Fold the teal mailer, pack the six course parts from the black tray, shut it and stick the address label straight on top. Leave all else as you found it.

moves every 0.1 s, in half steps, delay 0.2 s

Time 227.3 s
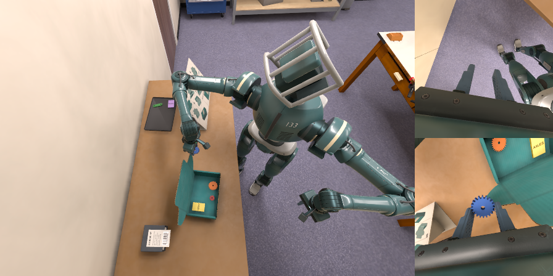C562 R477715342500600500469500405041e458666411 L599718276500600500465500594036e673672278

R539546390498488500500
R531560388498488500500
R525570389498490500500
R523576387498490500500
R521580389498490500500
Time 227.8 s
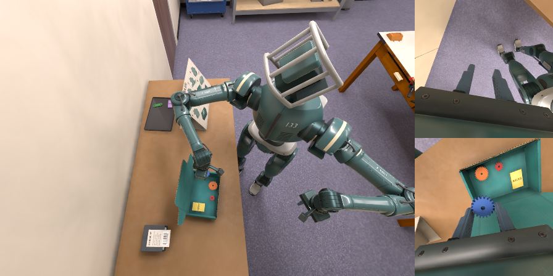C562 R488725313500600501478501402041e464671380 L599718276500600500465500594036e673673278

R519582397498490500500
R514586417498490502500
R509592440496492502500
R502596466
R499600484
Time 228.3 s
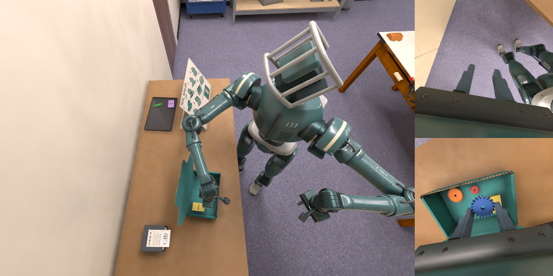C562 R494749286500600501487501401041e479682358 L599718276500600500465500594036e673673278

R496602494
R496598498
R498578500
R498552502500500500515
R500526502500500500510
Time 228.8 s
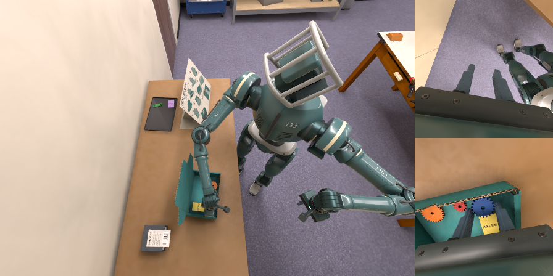C562 R494772284500600500487500401041e487695355 L599718276500600500465500594036e673673278

hold
hold
R498498500
R498494498
R500480500
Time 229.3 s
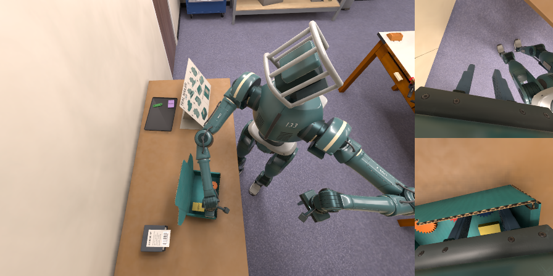C562 R494777284500600500487500401051e488697354 L599718276500600500465500594036e673673278

R500436500
R498392500
R498368500
R498364502
R496370508
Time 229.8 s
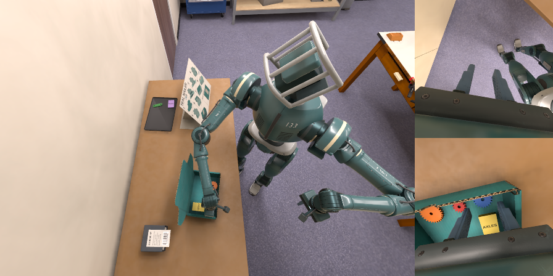C562 R494760284500600500487500401051e482686356 L599718276500600500465500594036e673673278

R495380512
R496424510
R498474504
hold
hold
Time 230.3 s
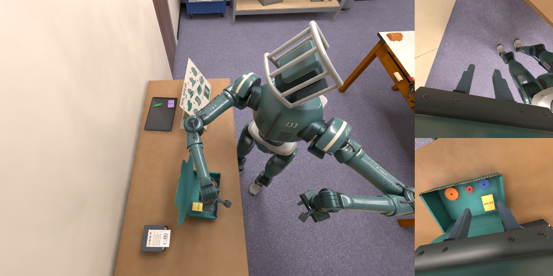C562 R493733286500600499487499401051e477675359 L599718276500600500465500594036e673673278

hold
hold
R487460527498516500493
R474422555498532498500
R462408580496540496493e442448585
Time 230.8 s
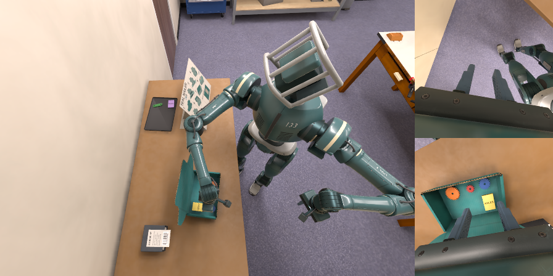C562 R493731288500600500483500401051e476673361 L599718276500600500465500594036e673673278

R456418594496544496493e442456599
R452422600496546496500
R453420602498546496500
R451420604498548496500
R451420602498548498500
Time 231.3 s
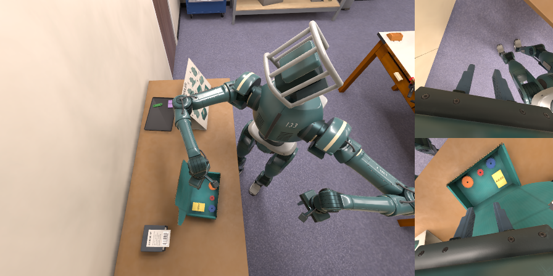C562 R481707314502600494444496417037e462663386 L599718276500600500465500594036e673673278

R451428602498546498500
R451436602496546496500
R449454602496546496500
R445474605498546498500
R441496607498546500500
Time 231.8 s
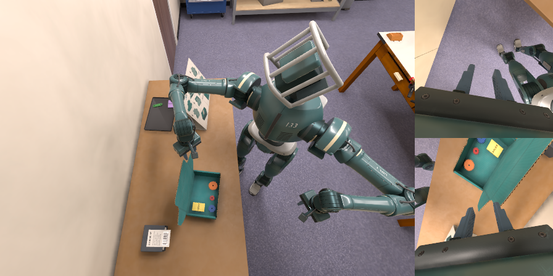C562 R469692338501599490417495444037e459659414 L599718276500600500465500594036e673673278

R439512607496546502500
R437530609496546502500
R437544609496546502500
R435550607496546502500
R435550605496544502500
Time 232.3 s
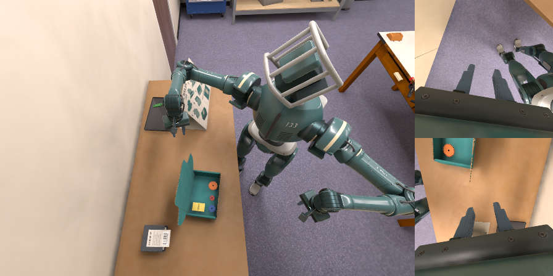C562 R452698369494599487401492487037e465666443 L599718276500600500465500594036e673673278

R435550609496544502500
R437550607496544502500
R437550607496546502500e555520564 Le500500502
R435550607496546504500
R435548607496546504500
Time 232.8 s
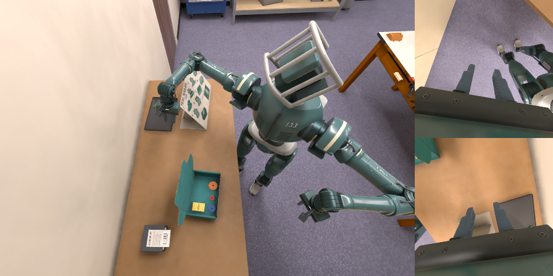C562 R437710394488598487403491524037e480671465 L599718276500600500465500594036e673673278

R437548609498544502500
R437550611498546504500e537510526
R437552609498546506500
R439552609498546506500
R441552611500544506500
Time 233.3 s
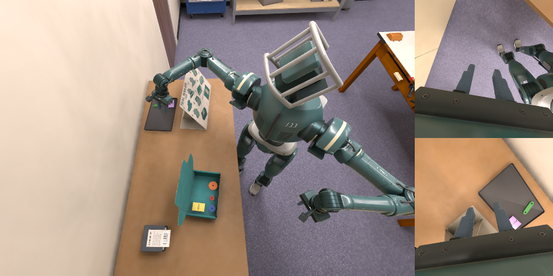C562 R420723423480597490421490561037e490674474 L599718276500600500465500594036e673672278

R439552611500544506500e500504500
R439550609500544506500e492506494
R439550607500546506500e485506489
R441552605500544506500
R448558592500542506500
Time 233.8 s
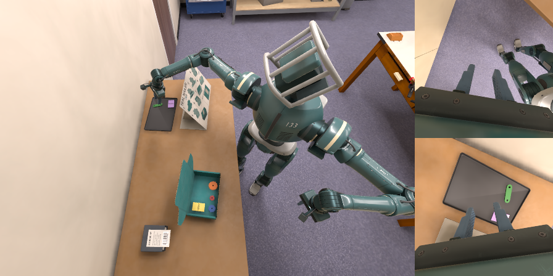C562 R405737452474597500453488587037e490675474 L599718276500600500465500594036e673672278

R457568578500538504500
R470576549500524504500
R481578529
R491552512
hold
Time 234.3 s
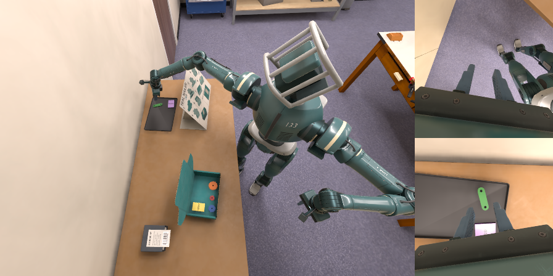C562 R396755470472596507478487597037e481674465 L599718276500600500465500594036e673672278

R500500496500500500500
R500498496
R500506498
R500542498500502500500
R500578500500504500500
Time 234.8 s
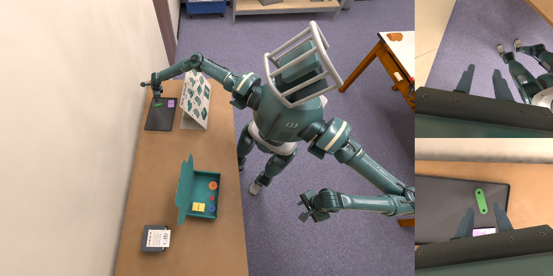C562 R395758470472596507478487597037e479674464 L599718276500600500465500594036e673672278

R500582502500504500500
R498566504
R500542502500502500500e485530469
R502526500e493524488
R502512502e500510496
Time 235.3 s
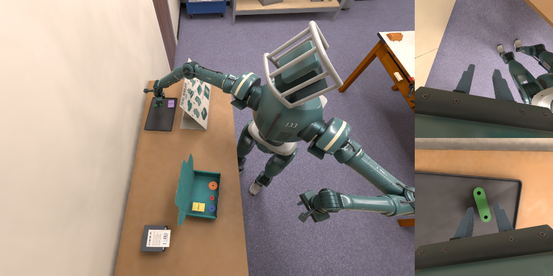C562 R395774470472596507480487597037e469679451 L599718276500600500465500594036e673672278

Re500504498
hold
R500506500500500498493
hold
hold
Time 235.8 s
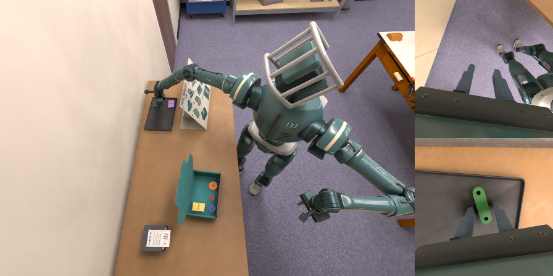C562 R395775470472596507480487597037e470680450 L599718276500600500465500594036e673672278

R502504498502500500493
hold
R500502500500500500493
hold
hold
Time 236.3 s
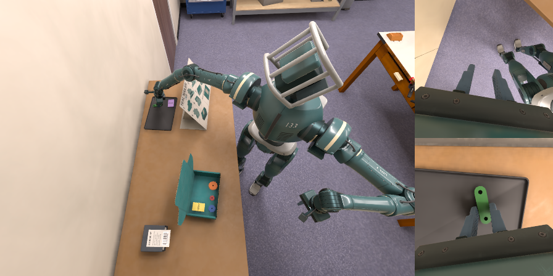C562 R395775470472596507480487597021e469680450 L599718276500600500465500594036e673672278

hold
R500502500500500500493
R500502500500500500504
R500500500
R500494500
R500468500
R500440500
R500424498
R500428498e534476547
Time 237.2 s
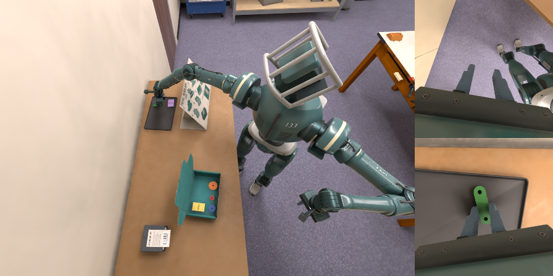C562 R395771470472596507480487597021e472676455 L599718276500600500465500594036e673672278

R500452500e519484527
R500482500e506492510
Re500500502
hold
hold
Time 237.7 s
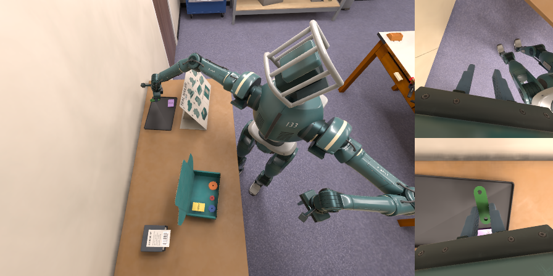C562 R395759470472596507481487597021e477673462 L599718276500600500465500594036e673672278

R505454488500498500500
R513410471500494500500e540476542 Le500500498
R526400447500478498500
R539420424500458496500
R546438402500446494500
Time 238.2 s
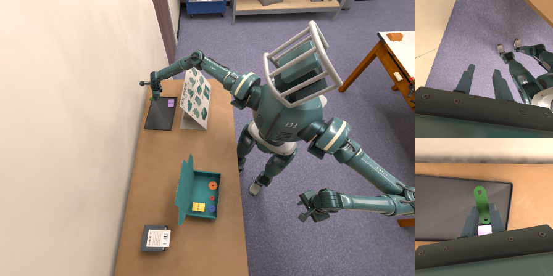C562 R397747467472596507477487596021e484669468 L599718276500600500465500594036e673672278

R553446391502444492500
R559450385502444492500
R559452383500444492500
R559452381500442492500e498502498
R557454383500444492500e490508492
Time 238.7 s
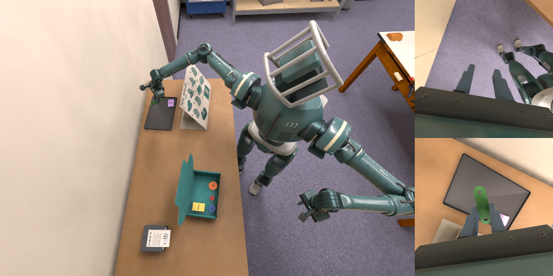C562 R411730438477597494432488572021e490666473 L599718276500600500465500594036e673672278

R559454383502444494500e479512485
R561454381504444494500
R559454381504444496500
R559456383504444496500
R557456385506444496500
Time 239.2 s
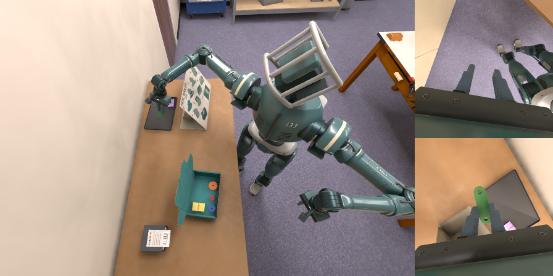C562 R424719411485598488407490534021e484668469 L599718276500600500465500594036e673673278

R557456385506446496500
R559456385504446496500
R559456385504444498500
R557458385506444498500
R557460385506446498500e447498390 Le500502500
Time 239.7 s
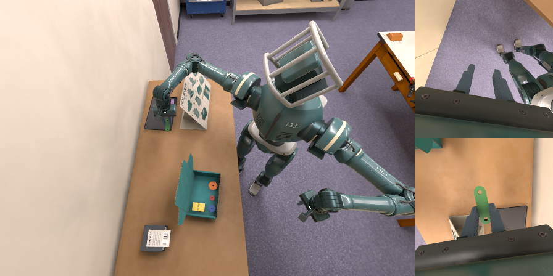C562 R439707380494599487402492484021e470670452 L599718276500600500465500594036e673673278

R557466385506446498500
R557470385506446500500
R561478381504446500500
R561484381504446502500e486486374
R561492381504446504500e498468374
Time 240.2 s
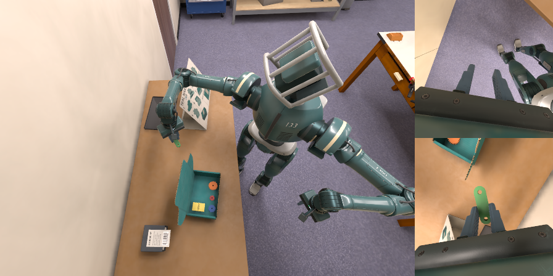C562 R454698350501600492421496438021e459670421 L599718276500600500465500594036e673673278

R559496379504446504500e509468379
R559498379504446504500e521464379
R559502381504446504500e531472382
R551516396502448504500e535488394
R544534412502452502500e534506414
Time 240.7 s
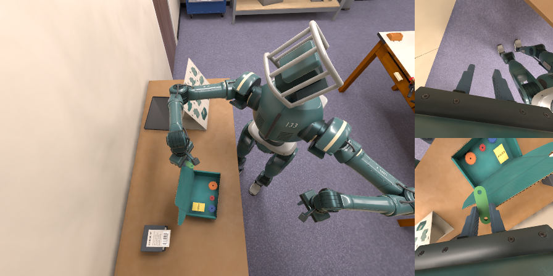C562 R470696318501600498461499408021e462661387 L599718276500600500465500594036e673673278

R529554439502470502500
R516572465
R505586486498500500500
R502598498
R500602500
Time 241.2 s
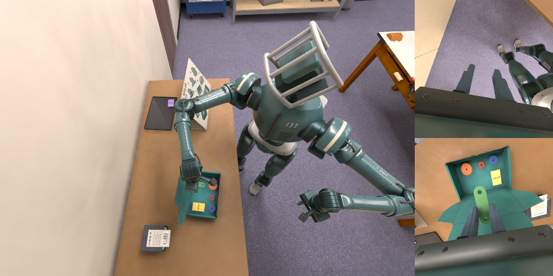C562 R478708301500600501487501401021e467667374 L599718276500600500465500594036e673673278

R500604500
R500602500
R500602502
R500600500
R500602500
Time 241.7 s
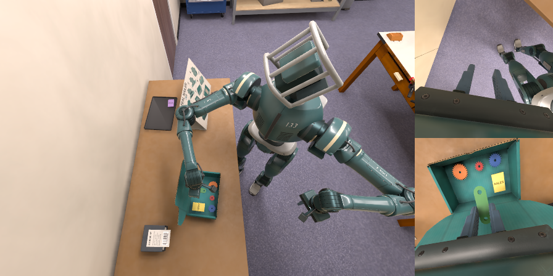C562 R478738301500600500487500401021e467680374 L599718276500600500465500594036e673673278

R502602500
R502602500498498500500
R500600500
R500594500
R502574500
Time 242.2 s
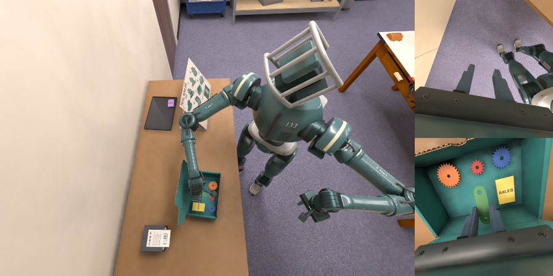C562 R478762301500600500487500401021e471692373 L599718276500600500465500594036e673673278

R500550500500500500515
R500522500500500500510
hold
hold
hold
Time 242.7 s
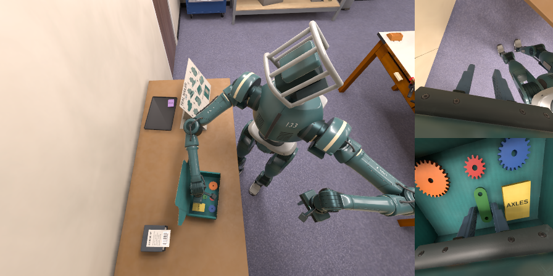C562 R478776301500600500487500401031e474698371 L599718276500600500465500594036e673673278

R500494500
R500482500
R498436500
R498390502
R501370512
